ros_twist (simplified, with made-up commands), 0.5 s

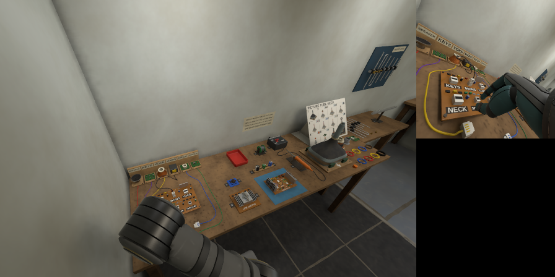R 456 138 834, 42 -11 -90, 66 -65 38, 4, tips 13 27 104, 13 51 105, 5 37 62. Base. Camera 20 126 1544, 74 -31 -59, -39 -92 0

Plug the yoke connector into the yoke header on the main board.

twist: {linear: {x: -0.042, y: -0.012, z: -0.036}, angular: {x: 0.63, y: -0.19, z: -0.62}}
gripper: {position: 0.020}
thumb: {thumb_x: 0.000, thumb_y: -0.005, thumb_z: 0.000}
index: {index_x: 0.000, index_y: 0.004, index_z: 0.002}
middle: {middle_x: 0.000, middle_y: 0.000, middle_z: 0.000}
cmd_vel: {linear: {x: 0.000, y: 0.000}, angular: {z: 0.000}}
